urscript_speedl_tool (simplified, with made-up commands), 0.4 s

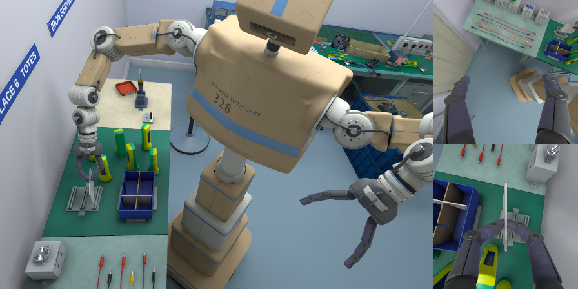R -327 910 571, 5 86 -50, -97 -8 -24, 0, tips 0 -7 145, 0 6 146. L 332 510 244, -46 87 -19, -48 -7 87, 126, tips 0 75 146, 0 -74 147. Base. Camera 1076, 13 74 66, 99 -17 0

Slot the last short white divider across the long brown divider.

right: speedl(in_tool([0.025, -0.038, -0.049, 0.33, 0.03, -0.61]), a=5)
right: rq_move(255)
right: set_thumb([0.000, 0.000, 0.000])
right: set_index([0.000, 0.000, 0.000])
left: speedl(in_tool([0.000, 0.001, 0.000, 0.00, 0.00, 0.00]), a=5)
left: rq_move(0)
left: set_thumb([0.000, 0.000, 0.000])
left: set_index([0.000, 0.000, 0.000])
set_base([0.000, 0.000, 0.000])
